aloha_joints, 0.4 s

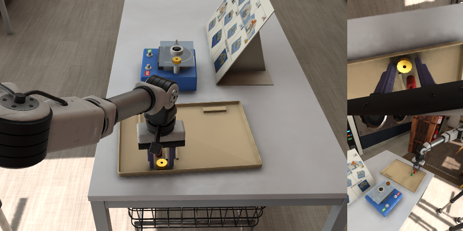R joints 68 96 -111 116 -93 68 -37, 656 -93 21, 0 1 -100, -100 10 1, 40. Torso joints 596. Base. Camera 534 -769 750, 17 75 -64, 98 -22 0
[1.181, 1.670, -1.942, 2.022, -1.631, 1.187, -0.641, 0.36, 0.596, 0.000, 0.000, 0.000]

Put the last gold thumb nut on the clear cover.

[1.182, 1.670, -1.942, 2.022, -1.631, 1.187, -0.640, 0.00, 0.596, 0.000, 0.000, 0.000]
